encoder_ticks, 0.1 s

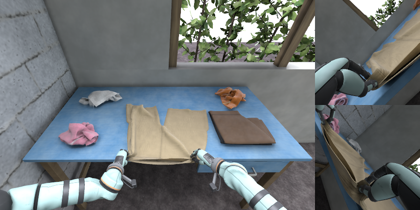R joints 13 33 -27 88 65 -21 -22, 507 -174 843, 42 28 -87, 72 49 50, 0, tips 18 40 102, 18 51 107, 4 36 101. L joints 41 41 -78 95 -6 -73 125, 510 148 845, 50 -1 -87, -87 0 -50, 0, tips 21 -38 102, 18 -51 106, 4 -39 100. Torso joints 336. Base. Head 0 35. Camera 103 0 1480, 79 0 -62, 0 -100 0
2200,2420,1738,3051,2783,1807,1795,0,18,40,102,18,51,107,4,36,101,2517,2515,1156,3131,1982,1219,3472,0,21,-38,102,18,-51,106,4,-39,100,336,0,0,2048,2047,2452

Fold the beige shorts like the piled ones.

2195,2424,1731,3050,2793,1815,1785,0,19,72,79,15,16,87,4,31,97,2509,2514,1153,3129,1974,1218,3476,0,20,-71,79,15,-20,88,4,-36,99,337,0,0,2048,2047,2452
